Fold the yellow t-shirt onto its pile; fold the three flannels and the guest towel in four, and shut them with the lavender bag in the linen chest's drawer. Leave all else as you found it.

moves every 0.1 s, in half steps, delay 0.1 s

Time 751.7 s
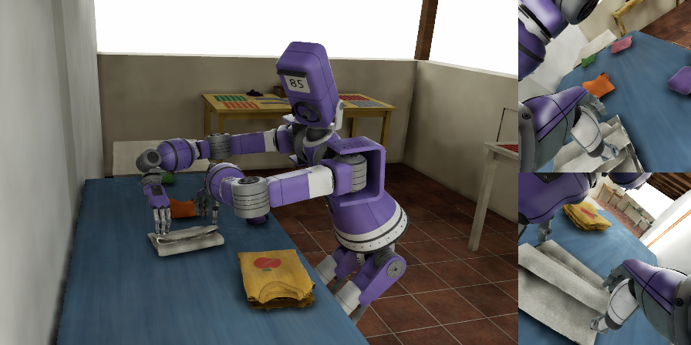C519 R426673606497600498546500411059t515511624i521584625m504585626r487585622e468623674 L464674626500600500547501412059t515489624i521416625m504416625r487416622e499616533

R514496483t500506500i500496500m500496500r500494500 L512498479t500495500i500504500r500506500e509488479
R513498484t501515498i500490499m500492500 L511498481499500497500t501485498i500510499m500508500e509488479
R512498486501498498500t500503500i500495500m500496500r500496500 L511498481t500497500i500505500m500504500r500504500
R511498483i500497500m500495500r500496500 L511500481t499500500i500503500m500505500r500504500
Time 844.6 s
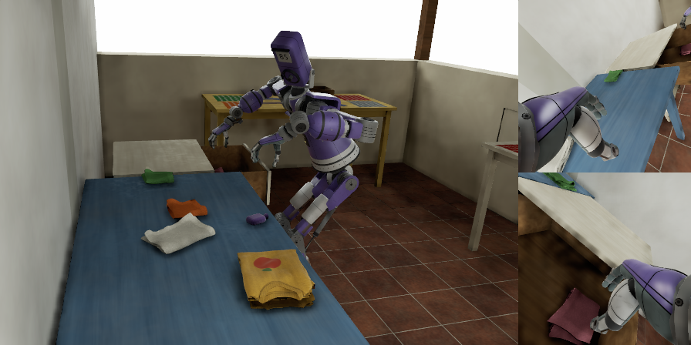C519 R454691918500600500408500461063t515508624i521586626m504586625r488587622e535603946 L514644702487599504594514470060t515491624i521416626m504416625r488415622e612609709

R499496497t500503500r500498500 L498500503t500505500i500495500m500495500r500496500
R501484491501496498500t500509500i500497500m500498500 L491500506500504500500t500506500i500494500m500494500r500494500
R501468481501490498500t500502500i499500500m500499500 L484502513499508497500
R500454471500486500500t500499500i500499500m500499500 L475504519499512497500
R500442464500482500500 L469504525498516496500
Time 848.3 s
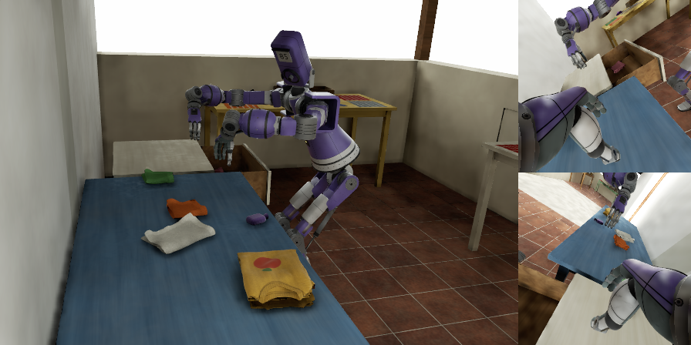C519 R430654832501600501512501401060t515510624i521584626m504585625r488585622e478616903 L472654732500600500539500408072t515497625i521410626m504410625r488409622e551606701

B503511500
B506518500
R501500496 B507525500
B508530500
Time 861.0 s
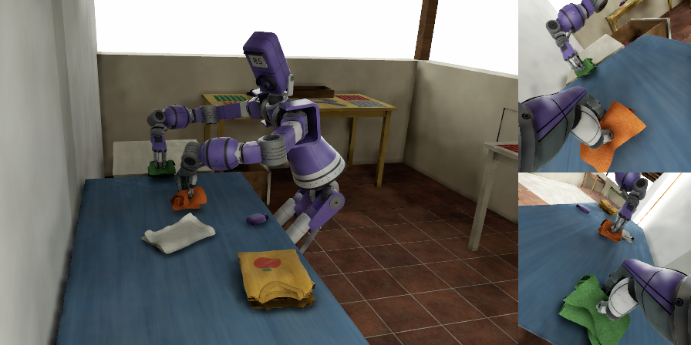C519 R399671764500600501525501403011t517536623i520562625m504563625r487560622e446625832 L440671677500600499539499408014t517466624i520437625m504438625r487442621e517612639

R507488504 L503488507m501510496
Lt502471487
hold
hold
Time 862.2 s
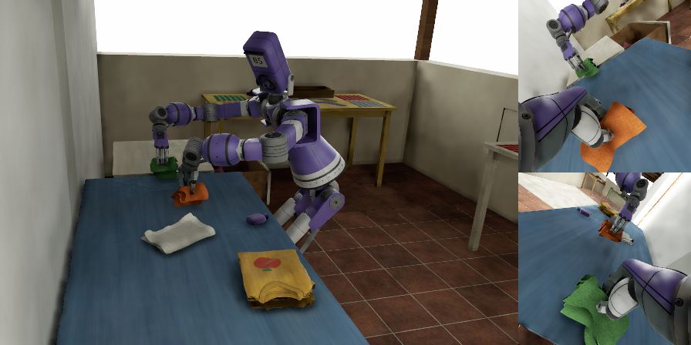C519 R400669765500600501526501403011t517536623i520562625m504562625r487559622e447624833 L441669678500600499539499408014t517466624i522437626m505438625r487442622e518611639

hold
hold
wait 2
R506492502 L502492501
R511482505 L505482503
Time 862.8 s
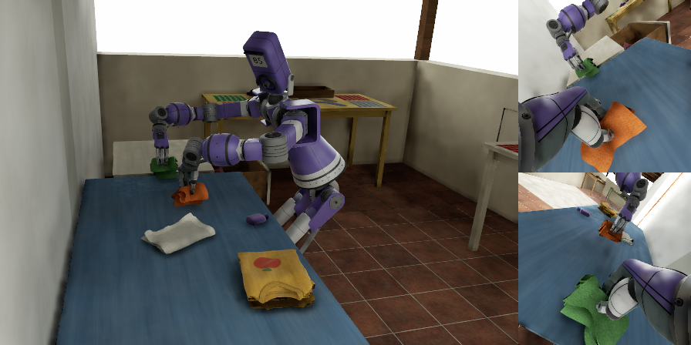C519 R400669765501600501526501403011t517536623i520562625m504562625r487559622e447624834 L441669678500600500539499408014t517466624i522437626m505438625r487442622e518611639

R518472509499500502500 L508472506
R523468513 L510468507
R528468516e511484534 L511468509
R531470518498500499500e515482539 L512470511
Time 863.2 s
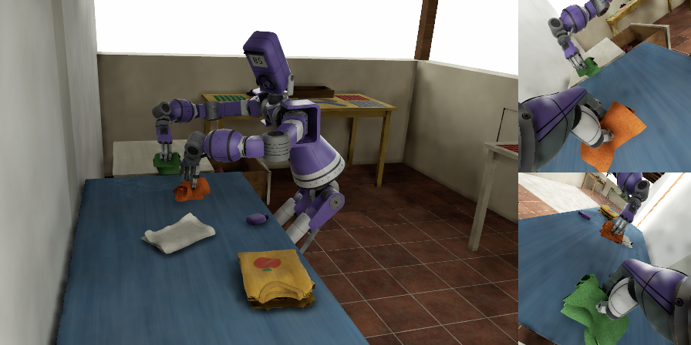C519 R404663767499600501526501403011t517536623i520562625m504562625r487559622e448623838 L443663680500600499539499408014t517466624i522437626m505438625r487442622e519610638

R535476523 L517476511
R534482525 L519482511
R534488528 L521488512503500499500
R538488530 L523488513
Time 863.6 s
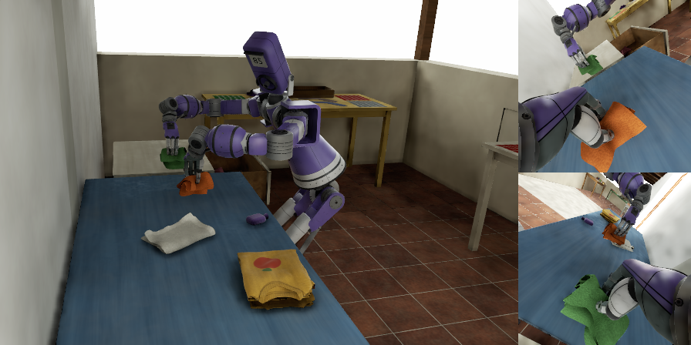C519 R412658773500600500526500403011t517536623i520562626m504562625r487559622e453620848 L447658682500600500539500408014t517466624i522437626m505438625r487442622e523608637

R538492533 L526490512
R537494534 L527490513
R536494536 L527494513
R531494533 L524496511
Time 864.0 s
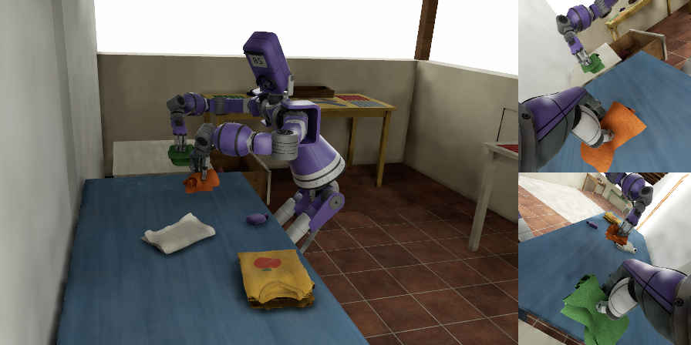C519 R420656780500600500526500403011t517536623i520562626m504562625r487559622e459619856 L452656685500600500539500408014t517466624i522437626m505438625r487442622e527608636

R527498528 L521498509
R518500519 L514500507
R509500511
L502500501
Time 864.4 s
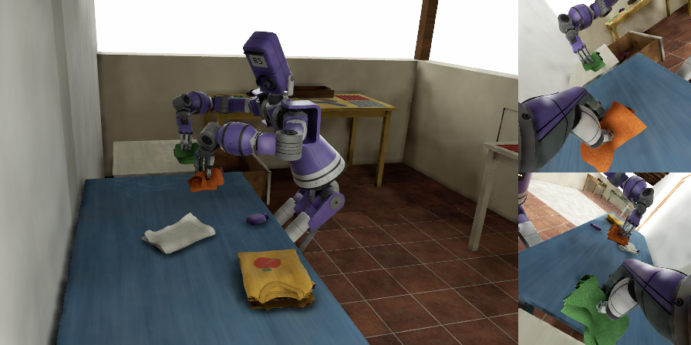C519 R425656784500600500526500403011t517536623i520562626m504562625r487559622e463618861 L456656687500600500539500408014t517466624i522437626m505438625r487442622e530608635

hold
hold
hold
B498499500
B491496500
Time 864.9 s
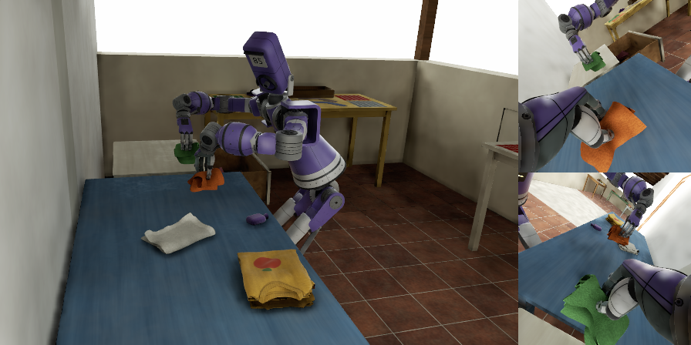C519 R425656784500600500526500403011t517536623i520562626m504562625r487559622e463618861 L456656687500600501539500408014t517466624i522437626m505438625r487442622e530608636

B478490500
B465483499
B454478499
B447475499
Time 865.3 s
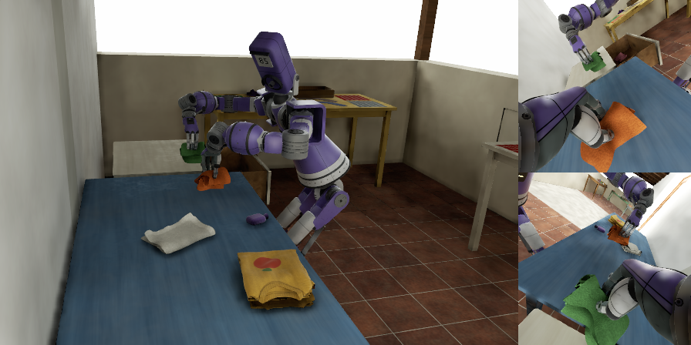C519 R436656794500600500526500403011t517536623i520562626m504562625r487559622e474618870 L466656696501600501539500408014t517466624i522437626m505438625r487442622e541608645

B444474499
B445474499
B452477500
B460481500
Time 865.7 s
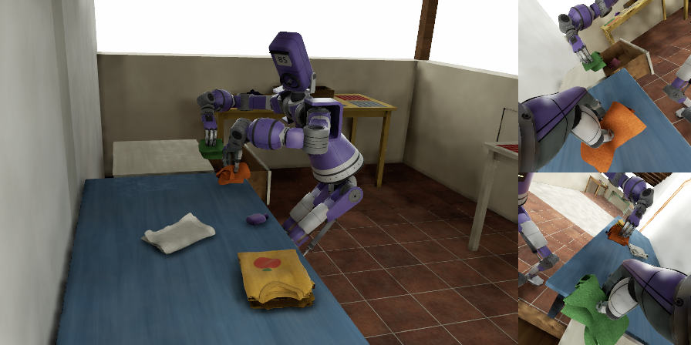C519 R456656811500600500525500403011t517536623i520562626m504562625r487559622e494618887 L486656713500600500538500408014t518466624i522437626m505438625r487442622e560608661

B472487500
B486494499
B497497500
B501496500
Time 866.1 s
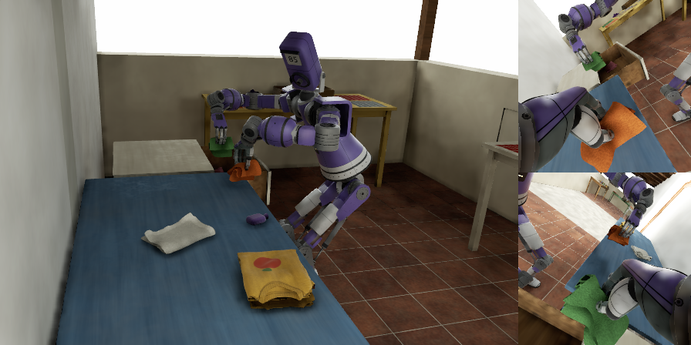C519 R462656816500600500525500403011t517536623i520562626m504562625r487559622e501618893 L493656718500600500538500408014t518466624i522437626m505438625r487442622e566608667

B501491500
B499485500
B499479500
B498475500
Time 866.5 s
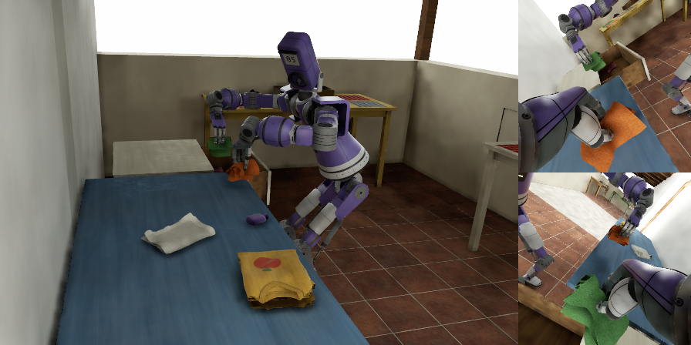C519 R461656821500600500525500403011t517536623i520562626m504562625r487559622e499618898 L491656723500600501538500408014t518466624i522437626m505438625r487442622e565608672

B498472500
R500500500 B498468500
B499466500
B499464500
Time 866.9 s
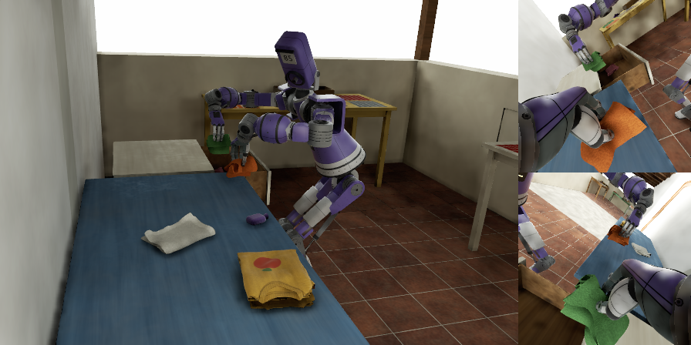C519 R458656834500600500525500403011t517536623i520562626m504562625r487559622e497618911 L488656736500600501538500408014t518466624i522437626m505438625r487442622e562608685

B498462500
B498462500
B498462500
B499463500
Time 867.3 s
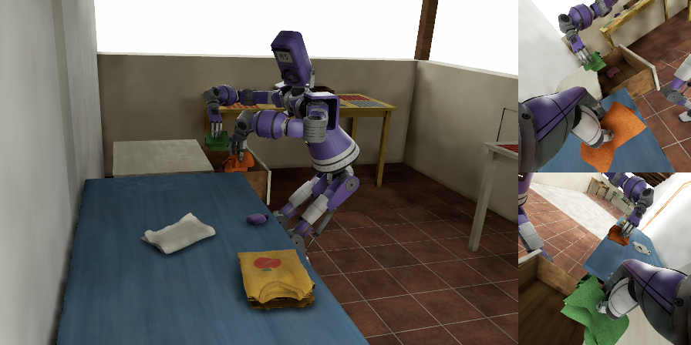C519 R454656850500600500525500403011t517536623i520562626m504562625r487559622e493618926 L485656752500600500538500408014t518466624i522437626m505438625r487442622e559608701

B499464500
B499466500
B498470500
B498473500
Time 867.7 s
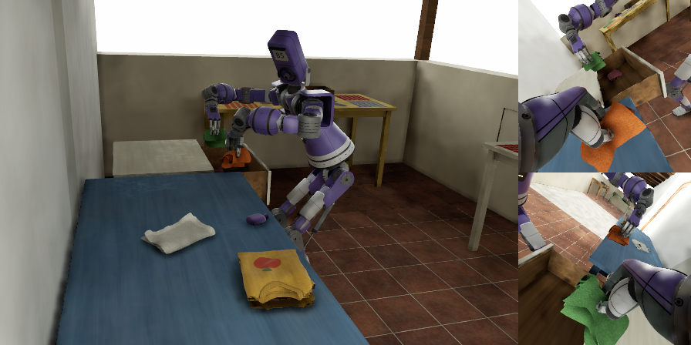C519 R451656864500600500525500403011t517536623i520562626m504562625r487559622e490618941 L482656766500600500538500408014t518466624i522437626m505438625r487442622e556608715

B499476500
B500480500
B500485500
B499490500
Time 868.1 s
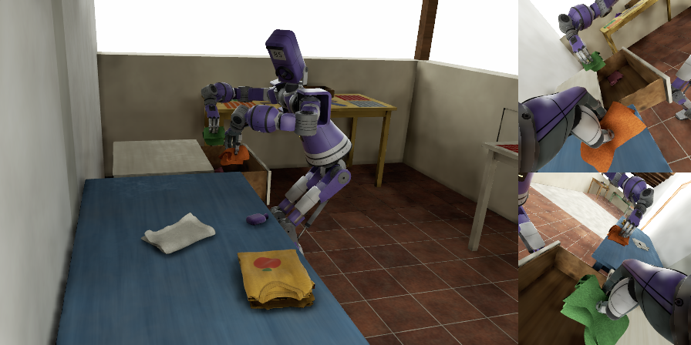C519 R449656872500600500525500403011t517536623i520562626m504562625r487559622e488618948 L480656774500600500538500408014t518466624i522437626m505438625r487442622e554608722

hold
hold
hold
hold
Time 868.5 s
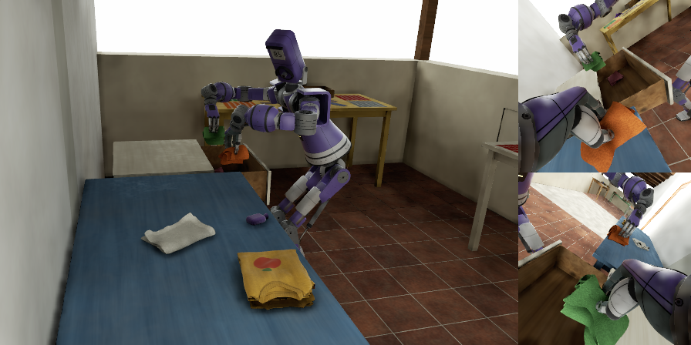C519 R449656873500600500525500403011t517536623i520562626m504562625r487559622e488618950 L480656776500600501538500408014t518466624i522437626m505438625r487442622e554608724

hold
hold
hold
hold
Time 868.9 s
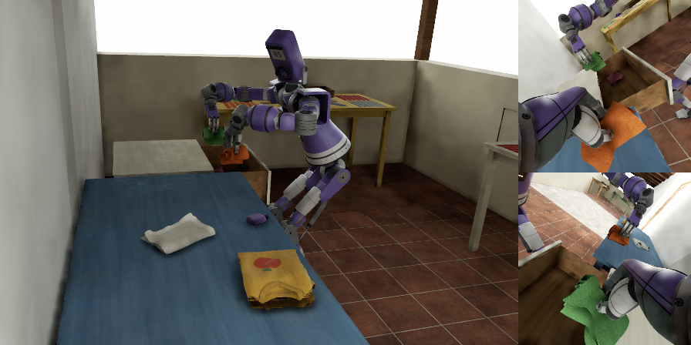C519 R449656874500600500525500403011t517536623i520562626m504562625r487559622e488618950 L480656776500600500538500408014t518466624i522437626m505438625r487442622e554608724

hold
R506506509
R513514516499500502500
R521524526
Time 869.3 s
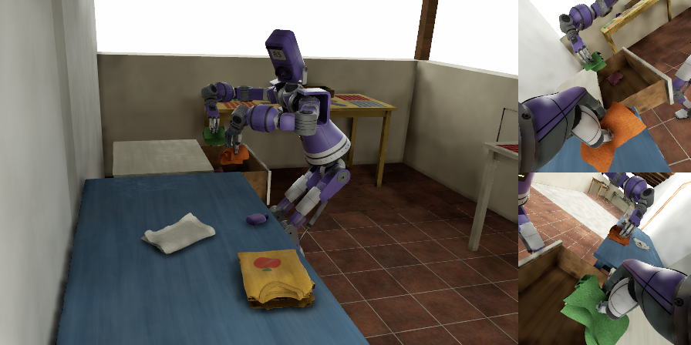C519 R450658875500600500525500403011t517536623i520562626m504562625r487559622e490618952 L480656776500600501538500408014t518466624i522437626m505438625r487442622e554608724

R526534534499500502500
R525542538499500502500
R524546540499500504500
R516550537
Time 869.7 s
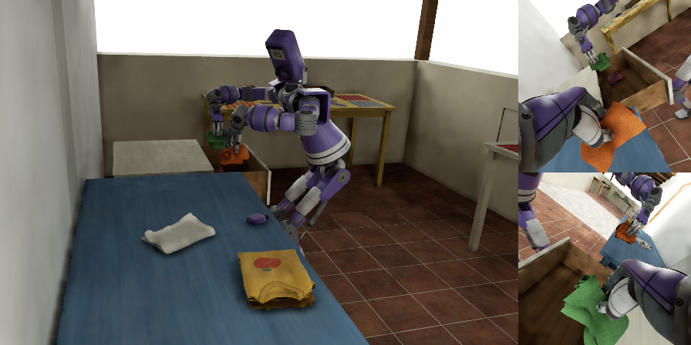C519 R455665882498600499525500403011t517536623i520562626m504562625r487559622e496618957 L480656776500600501538500408014t518466624i522437626m505438625r487442622e554608724

R508552532
R501556527499500502500
R495558526
R495562526
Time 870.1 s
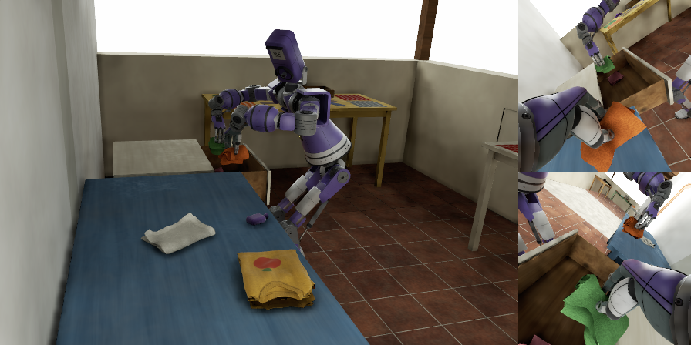C519 R456678889496600499525500403011t517536623i520562626m504562625r487559622e502619961 L480656776500600501538500408014t518466624i522437626m505438625r487442622e554608724

R495566526
R494566523499500502500
R496566521
R496566517
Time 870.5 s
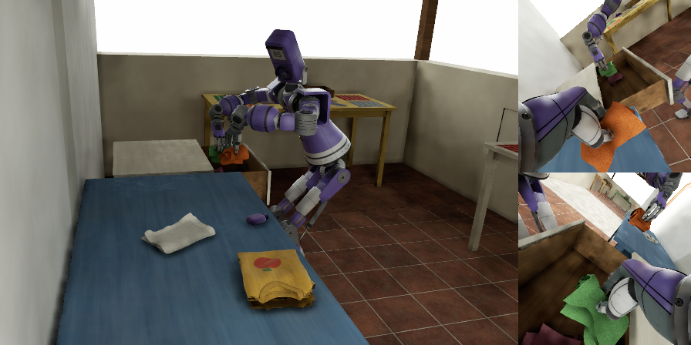C519 R455692894496600498526499403011t517536623i520562626m504562625r487559622e503623960 L480656776500600500538500408014t518466624i522437626m505438625r487442622e554608724

R497560512e493512493
R497558508e492516490
R494556506e492522487
R493556503
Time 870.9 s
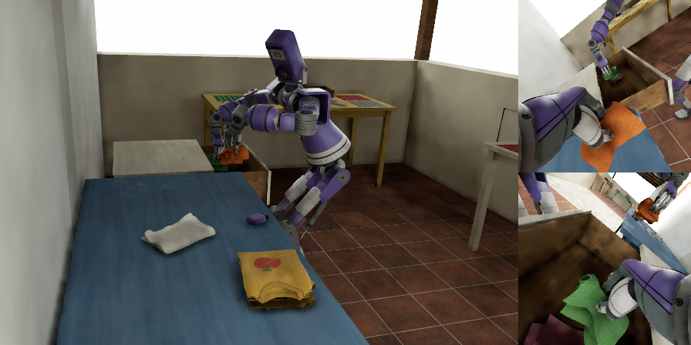C519 R454705896495600498526500403011t517536623i520562626m504562625r487559622e501627958 L480656776500600500538500408014t518466624i522437626m505438625r487442622e554608724

R490554501
R491546499
R491540496
R494534491
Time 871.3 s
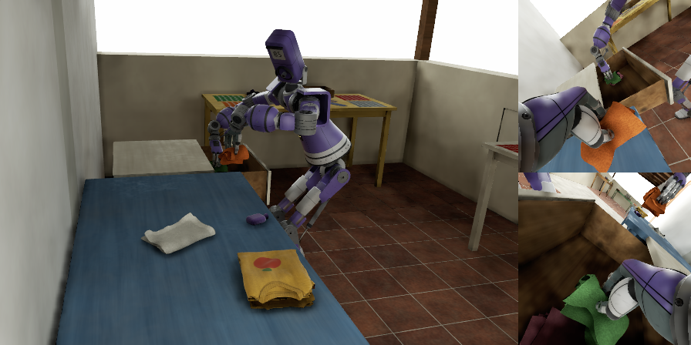C519 R452715896496600498526500403011t517536623i520562626m504562625r487559622e499633954 L480656776500600500538500408014t518466624i522437626m505438625r487442622e554608724

R497528483
R499522476
R502520468
R505518467
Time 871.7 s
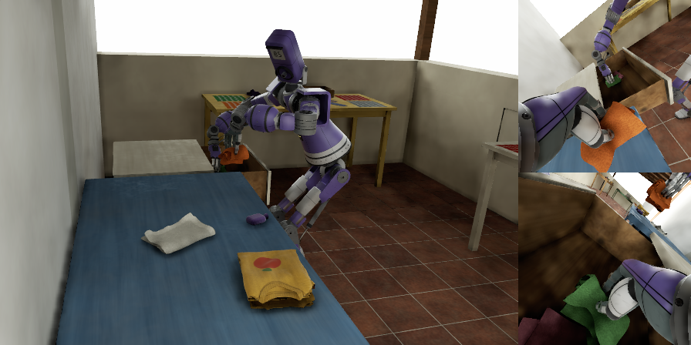C519 R452720892495600498526500403011t517536623i520562626m504562625r487559622e497636952 L480656776500600500538500408014t518466624i522437626m505438625r487442622e554608724

R505516467
R506512466
R507510468
R507508468
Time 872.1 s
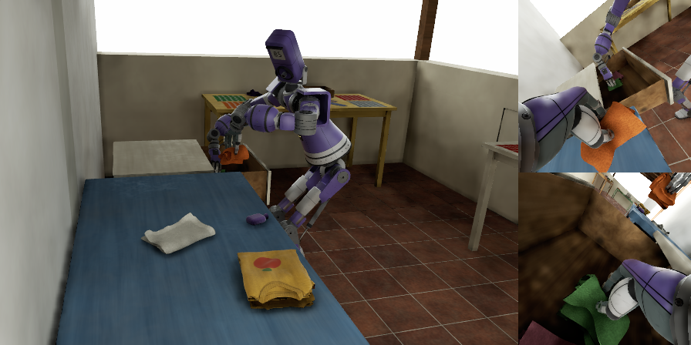C519 R453723884495600499525500403011t517536623i520562626m504562625r487559622e495640948 L480656776500600500538500408014t518466624i522437626m505438625r487442622e554608724

R507506471e489502491
R506502477
R504500483499500502500
hold
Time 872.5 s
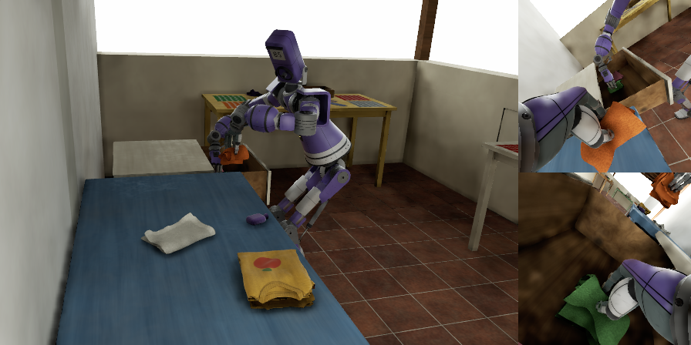C519 R454724879495600499526500403011t517536623i520562626m504562625r487559622e494640946 L480656776500600500538500408014t518466624i522437626m505438625r487442622e554608724

hold
R500500500
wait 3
R501502498
hold
hold
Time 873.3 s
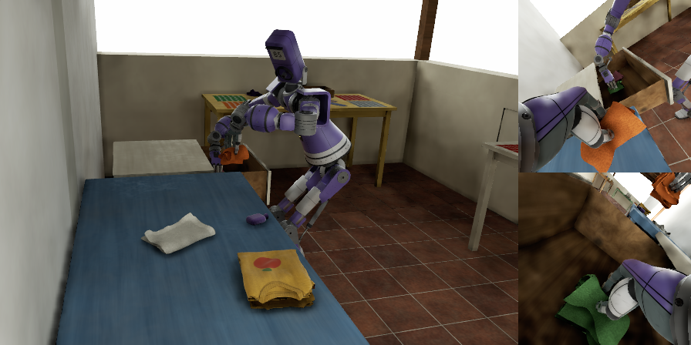C519 R454724878495600498526500403011t517536623i520562626m504562625r487559622e494641946 L480656776500600500538500408014t518466624i522437626m505438625r487442622e554608724

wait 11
R499504502501500498500
R499510502
R499512502501500498500
R499512502
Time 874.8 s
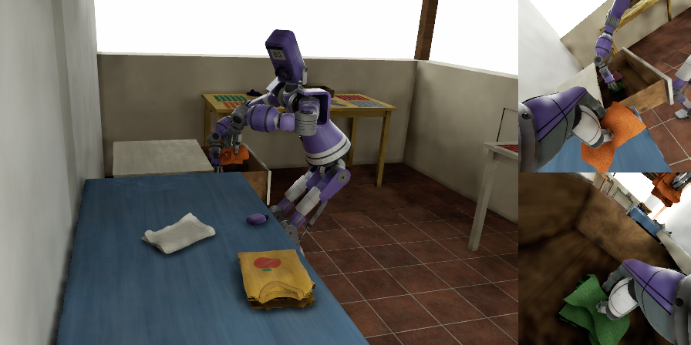C519 R454726879496600499526500403011t517536623i520562626m504562625r487559622e493641945 L480656776500600500538500408014t518466624i522437626m505438625r487442622e554608724

R498510503
R498510503
R499510502501500498500
R499512502
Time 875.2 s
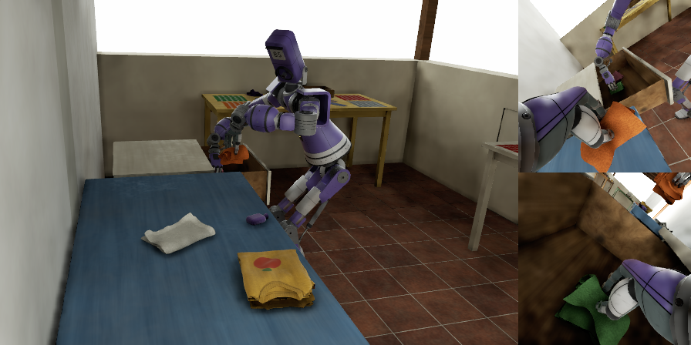C519 R454728879496600500526500403011t517536623i520562626m504562625r487559622e493643944 L480656776500600500538500408014t518466624i522437626m505438625r487442622e554608724

R499512502
R499512502
R499512502
R501512503
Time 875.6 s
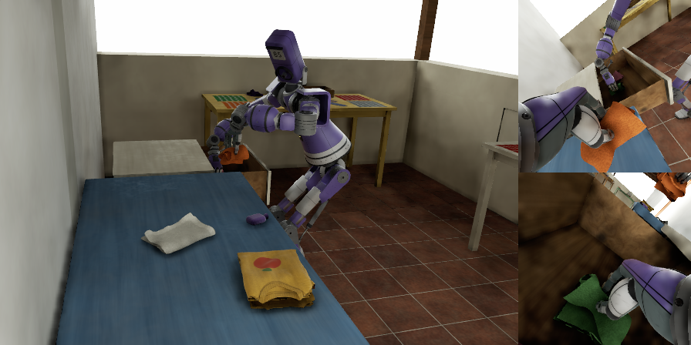C519 R454731880497600500526501403011t517536623i520562626m504562625r487559622e493644943 L480656776500600500538500408014t518466624i522437626m505438625r487442622e554608724

R501512503
R501514503
R501514503
R500500500
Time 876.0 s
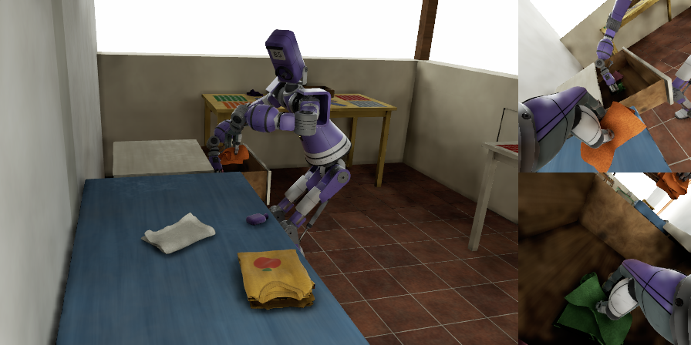C519 R454733880497600500526501403011t517536623i520562625m504562625r487559622e493645942 L480656776500600500538500408014t518466624i522437626m505438625r487442622e554608724

hold
Ri500481493
hold
hold
hold
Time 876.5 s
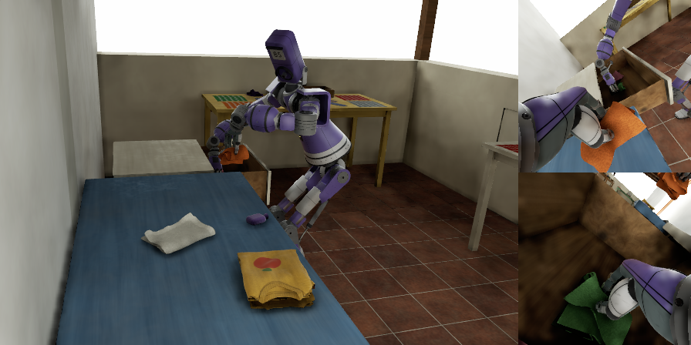C519 R454732880497600500526501403011t517536623i521562626m504562625r487559622e493645942 L480656776500600500538500408014t518466624i522437626m505438625r487442622e554608724

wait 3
Rt501523490i498484494m501492497r500498500
Rt499510496i499492497m500496498r500501500
Rt498498500i500499499m501500500r500504499
Rt498495501i500501500m500501500r501505499
Rt497496501
Rt498497500i500501500
Rt498496500i500502500m500502500r500503500
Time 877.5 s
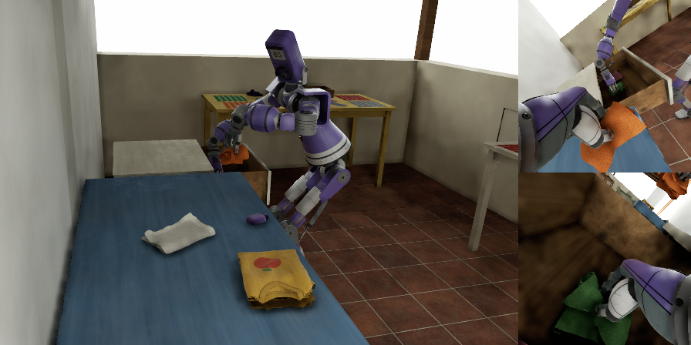C519 R454732880497600500526501403019t516530625i521564626m504564625r488564622e493645942 L480656776500600500538500408014t518466624i522437626m505438625r487442622e554608724

Rt498496500i500503500m500503500
R500502500
hold
Rt499497500i501504500m500502500r500502500
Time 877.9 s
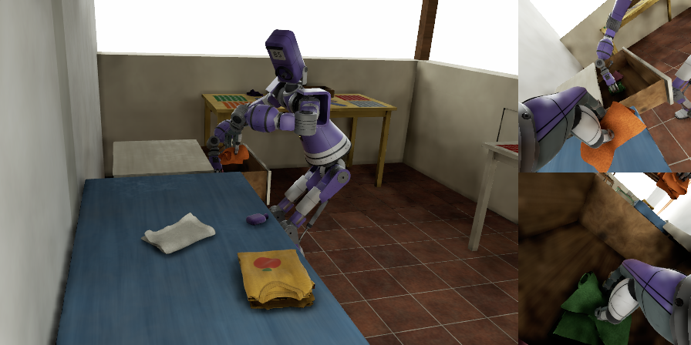C519 R454732880497600500526501403026t514526625i521566626m504567625r488567622e493645942 L480656776500600500538500408014t518466624i522437626m505438625r487442622e554608724

R500502500m500502500
Rt500497500m500502500r500502500
Ri500502500m500502500
R500502500t501496499i500504499m500504500r500503500
Ri500503499r500502500
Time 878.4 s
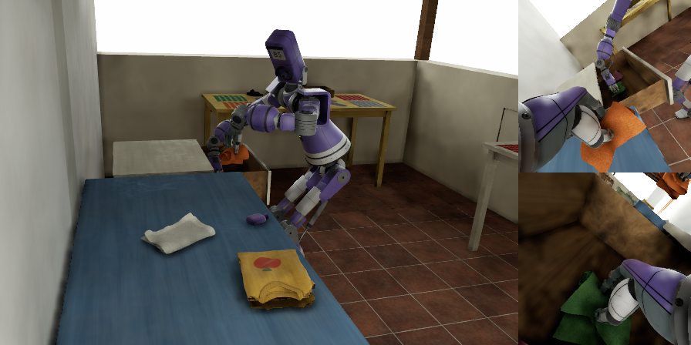C519 R454732880497600500526501403031t514523624i521570625m504569625r488569622e493645942 L480656776500600500538500408014t518466624i522437626m505438625r487442622e554608724

Rt501494500i500506500m500506500r500505500
R500502500t501494500i500506500m500506500
Rt501492500i499507500m500508500r500505500
Ri499505500
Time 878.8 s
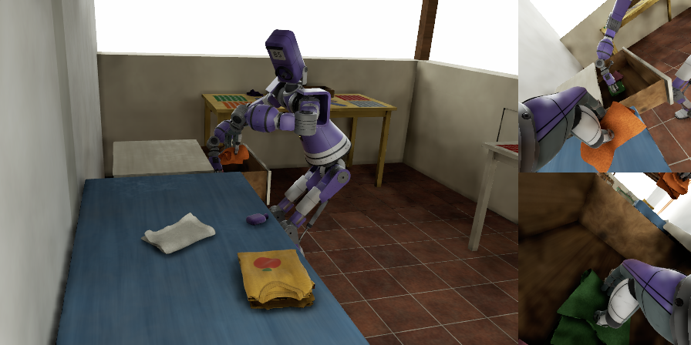C519 R454733880497600500526501403041t515519624i521575625m504575625r488573622e493645942 L480656776500600500538500408014t518466624i522437626m505438625r487442622e554608724

R500502500t500493500i499506500m501507500r500505500
Rt500493500i500506500m501506500r500504500
Rt500493500i500507500m500507500r500505500
R500502500t500493500i500506500r500504500
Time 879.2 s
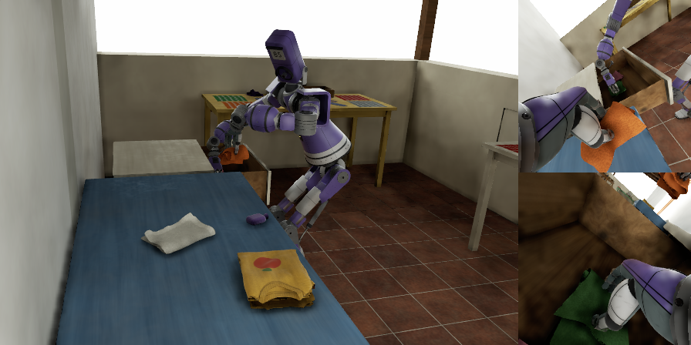C519 R454733880497600500526501403057t515511624i520583625m505583625r488579622e493645942 L480656776500600500538500408014t518466624i522437626m505438625r487442622e554608724

Rt500494500i500505500m500505500r500505500
hold
R500502500m500504500
Rt500511500i500493500m500498500r500497500
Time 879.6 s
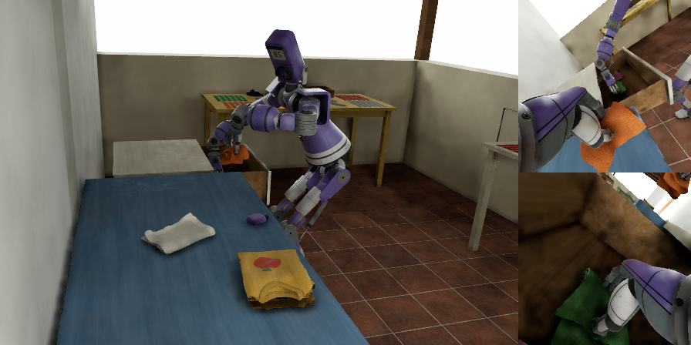C519 R454733880497600500526501403067t515506624i521589625m504588625r488584622e493646942 L480656776500600500538500408014t518466624i522437626m505438625r487442622e554608724

Rt501524498i500486500m500492500
Rt502534495i500480499m500489499
Ri500484499m500489499r500496500
Rt501511498m500491499r500492500
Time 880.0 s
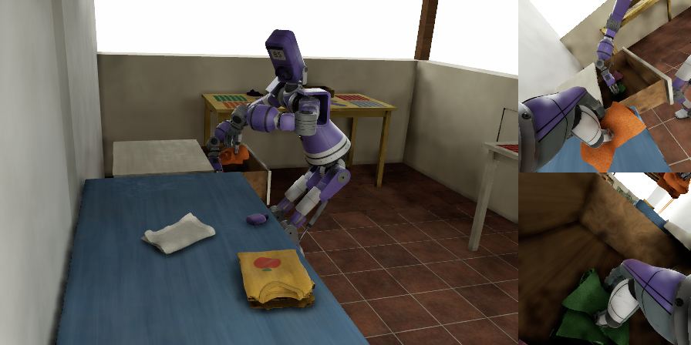C519 R454733880497600500526501403037t516526623i520576625m504581625r488581622e493646942 L480656776500600500538500408014t518466624i522437626m505438625r487442622e554608724

Rt500500501i500495500m500494500r500490500
Rt499496502i500496500r500491500
Rm500497501r500494500
Rt499497501i500497500r500495500
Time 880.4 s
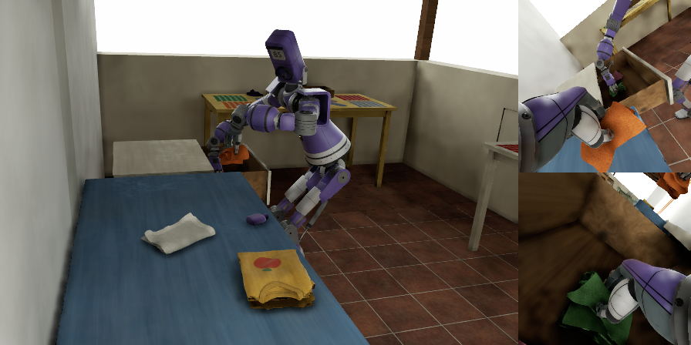C519 R454733880497600500526501403026t516531623i521571625m504573624r488571622e493646942 L480656776500600500538500408014t518466624i522437626m505438625r487442622e554608724

Rt500498501i500498500
Rr500497500
Rm500499500r500497500
Rt500499500
Rt500498500i501500500m499500500r500500499
